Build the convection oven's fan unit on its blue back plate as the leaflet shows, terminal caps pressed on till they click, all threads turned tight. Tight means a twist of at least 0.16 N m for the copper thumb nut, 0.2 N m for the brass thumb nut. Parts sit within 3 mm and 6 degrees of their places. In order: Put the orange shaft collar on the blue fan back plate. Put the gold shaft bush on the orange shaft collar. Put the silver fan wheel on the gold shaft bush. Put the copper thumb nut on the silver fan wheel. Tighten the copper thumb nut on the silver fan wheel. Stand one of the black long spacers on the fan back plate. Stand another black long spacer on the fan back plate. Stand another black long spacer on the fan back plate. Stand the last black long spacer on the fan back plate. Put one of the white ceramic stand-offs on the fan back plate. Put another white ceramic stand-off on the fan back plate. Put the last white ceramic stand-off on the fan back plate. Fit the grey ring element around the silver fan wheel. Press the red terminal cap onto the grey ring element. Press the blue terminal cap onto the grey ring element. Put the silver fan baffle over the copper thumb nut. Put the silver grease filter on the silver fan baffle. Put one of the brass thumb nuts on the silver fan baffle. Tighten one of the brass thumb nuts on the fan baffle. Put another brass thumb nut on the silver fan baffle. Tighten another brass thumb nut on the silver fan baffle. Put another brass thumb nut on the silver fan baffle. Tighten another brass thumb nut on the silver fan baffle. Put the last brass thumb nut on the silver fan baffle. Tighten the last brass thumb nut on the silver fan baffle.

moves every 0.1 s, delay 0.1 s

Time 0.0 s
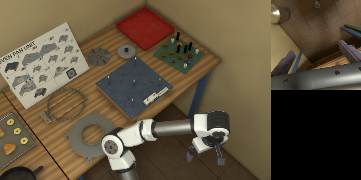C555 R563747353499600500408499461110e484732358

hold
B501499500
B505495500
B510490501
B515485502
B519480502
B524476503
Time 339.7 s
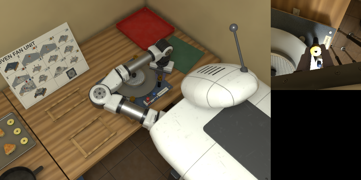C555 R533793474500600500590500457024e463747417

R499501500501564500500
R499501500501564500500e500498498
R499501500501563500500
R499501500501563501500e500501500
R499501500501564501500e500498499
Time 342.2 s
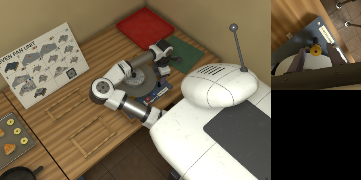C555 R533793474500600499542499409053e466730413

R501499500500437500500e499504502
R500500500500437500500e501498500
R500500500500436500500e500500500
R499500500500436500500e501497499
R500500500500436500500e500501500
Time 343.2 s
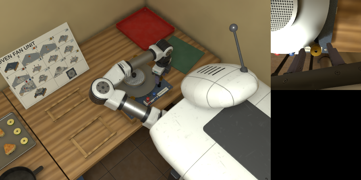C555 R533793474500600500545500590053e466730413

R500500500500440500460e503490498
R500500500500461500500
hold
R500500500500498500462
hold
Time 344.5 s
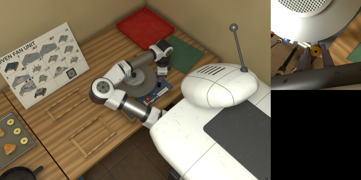C555 R533793474500600500511500599025e466731413

R500500500500563500500
R500500500500564500500
R500500500500564500500e497523506
R500500500500564500500
R500500500500563500500
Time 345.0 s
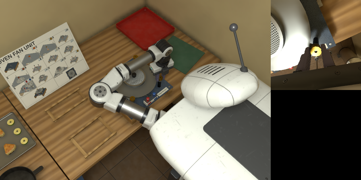C555 R533793474500600500594500534025e464743416

R500500500500564500500e500509503
R499499500500564500500e500501500
R499499500500564500500
R499499500500563500500e500497499
R499499500501564500500e500497498
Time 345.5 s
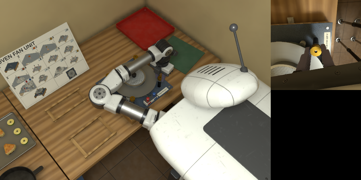C555 R533793474500600499571500430025e463748417

R499499500501564500500
R499499500500564500500e500497499
R499499500500563501500
R499499500501563501500e500494498
R499499500501564500500e500497498
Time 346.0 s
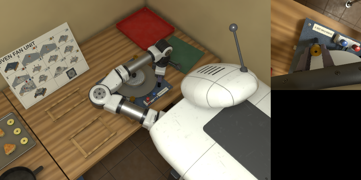C555 R533793474500600500467500405025e463748417

R499499500500564500500
R499499500500564500500e500500500
R499499500500564500500e500497499
R499499500501564501500
R499499500501555501528
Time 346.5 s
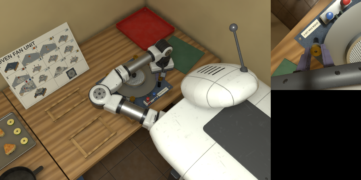C555 R533793474500600499401500489025e463747417

R500499500500515500500
R500499500500470500500
R499499500500444500500
R499499500500439500500
R500500500500439500500
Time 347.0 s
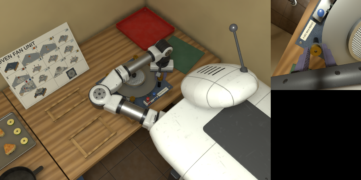C555 R533793474500600500400500504031e463747417

R501500500500439500500
R501500500500439500500
R500500500500439499500
R500500500500439499500
R500500500500439500500
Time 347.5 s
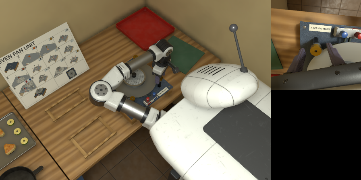C555 R533793474500600500459500409053e465736414

R500500500500439500500e503489498
R500500500500439499500e501496498
R500500500500439499500e500500499
R499500500500439500500e500499500
R500500500500440500500e500501501
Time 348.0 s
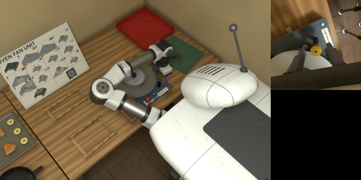C555 R533793474500600500561500421053e466731412

R500500500500440500500e499502500
R500500500500439500500e501497499
R500500500500439500500e500501501
R500500500500439500500e500498499
R500500500500439499500e499505501
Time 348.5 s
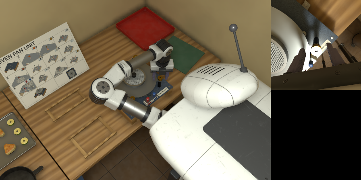C555 R533793474500600500600500505053e466730413

R500500500500439500500
R500500500500439500460e500501501
R500500500500439500460e501498500
R500500500500443499460
R500500500500463500500
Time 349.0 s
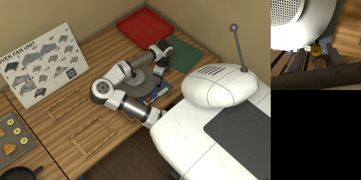C555 R533793474500600500533500594053e466730412

R501499500500485500460
R501500500500498500472
hold
R500500500
R500500500500500500500
hold
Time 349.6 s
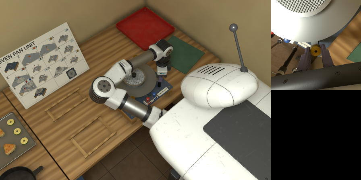C555 R533793474500600500501500600024e467727412

hold
R500500500500524500500
R500500500500549500500e494522506
R500500500500562500500
R500500500500562500500
R500500500500562500500
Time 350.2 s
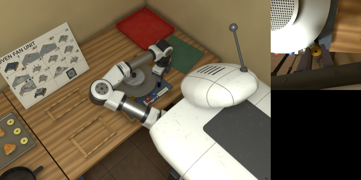C555 R533793474500600500562500579024e465733413

R500500500500563500500e496524506
R500500500500563500500
R500500500500563500500
R500500500501562500500
R499500500501562500500
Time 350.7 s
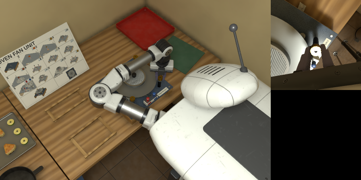C555 R533793474500600499598500480024e464744416

R499500500501563500500e500503500
R499501500500563500500
R499501500500563500500e500500500
R499501500501562500500e500497498
R499501500501562500500
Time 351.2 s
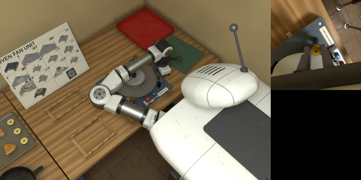C555 R533793474500600499526499404024e463749417

R499501500501563501500e500498499
R499501500501563501500e500497499
R499501500501562500500
R499501500500562500500e500496498
R499501500500559500500
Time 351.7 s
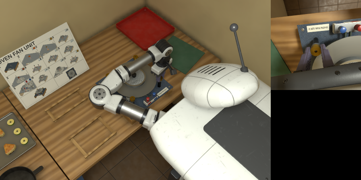C555 R533793474500600500426500433024e463748417

R499501500500539500500
hold
hold
hold
R500500500500500500500
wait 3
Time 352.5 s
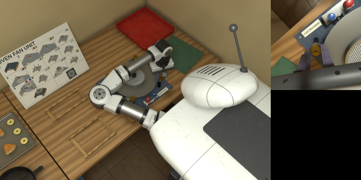C555 R533793474500600499404500470024e463749417

R500500500500500500511
hold
hold
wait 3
R500497500
R500490500500501500500
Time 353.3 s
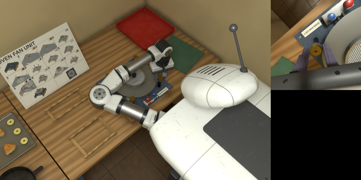C555 R533793474500600499404500470035e463748417

R499480500e502484498
R500467499500501500500e504466493
R500458499e506463493
R500454500
R500459500
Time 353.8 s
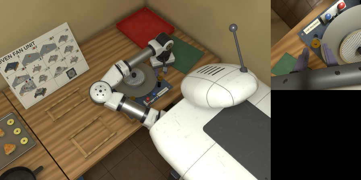C555 R533781474500600500404500472035e465737416

R500469500
R500480500
R500491500
hold
hold
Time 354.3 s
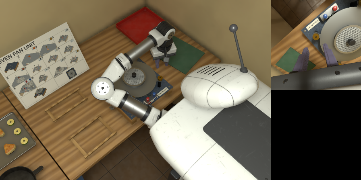C555 R533766474500600500404500472035e467731416

hold
hold
hold
hold
hold
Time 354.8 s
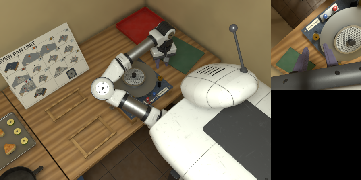C555 R533767474500600499404500472035e467731416

hold
hold
hold
hold
hold
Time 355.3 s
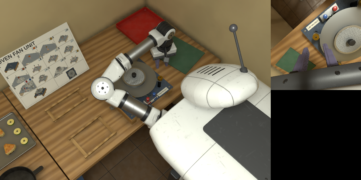C555 R533767474500600499404500472035e467731416

done
